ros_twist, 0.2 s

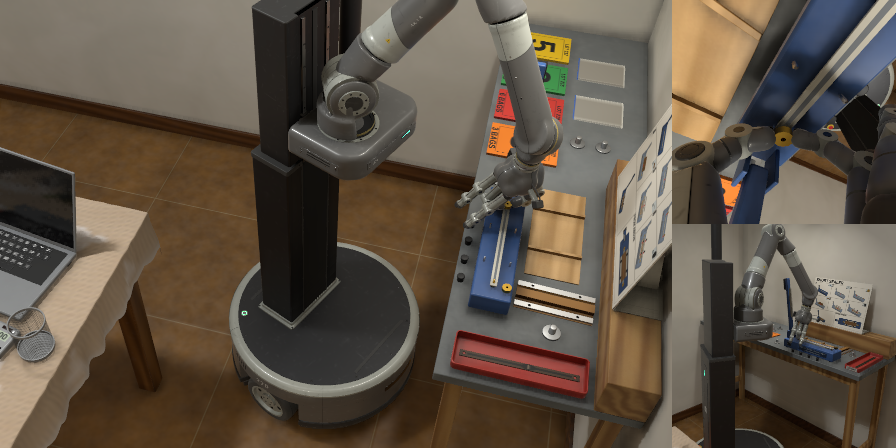R 434 160 71, -14 10 -98, -60 -80 1, 15, tips 0 -21 157, 30 111 168, 0 17 159, -30 111 168. Base. Camera 921 -1196 1495, -40 54 -74, 79 61 2

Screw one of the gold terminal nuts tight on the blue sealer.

twist: {linear: {x: 0.000, y: 0.004, z: -0.004}, angular: {x: 0.00, y: 0.01, z: -2.19}}
gripper: {position: 0.000}
thumb: {thumb_x: 0.000, thumb_y: -0.004, thumb_z: 0.005}
index: {index_x: 0.000, index_y: -0.015, index_z: 0.012}
middle: {middle_x: 0.000, middle_y: 0.010, middle_z: 0.006}
ring: {ring_x: 0.000, ring_y: -0.033, ring_z: 0.017}
cmd_vel: {linear: {x: 0.000, y: 0.000}, angular: {z: 0.00}}
